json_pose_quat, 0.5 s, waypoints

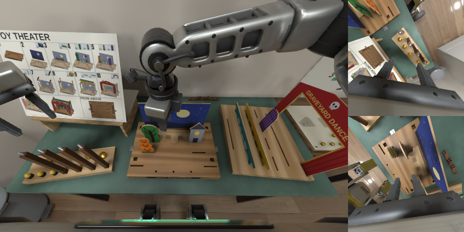R 338 27 214, 0 0 -100, 97 -25 0, 30. L 290 330 286, 0 0 -100, -71 70 0, 60. Base. Head 0 52. Camera 115 0 531, 61 0 -79, 0 -100 0
{"right": {"position": [0.338, 0.027, 0.214], "rotation": [0.001, -0.792, -0.611, 0.001], "gripper": 0.030}, "left": {"position": [0.290, 0.330, 0.286], "rotation": [0.000, 0.384, -0.923, 0.000], "gripper": 0.060}, "base": [0.000, 0.000, 0.000], "head": [0.001, 0.909]}

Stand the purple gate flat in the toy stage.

{"right": {"position": [0.383, -0.160, 0.229], "rotation": [-0.001, -0.936, -0.351, 0.004]}, "left": {"position": [0.289, 0.330, 0.286]}, "head": [0.001, 0.908]}
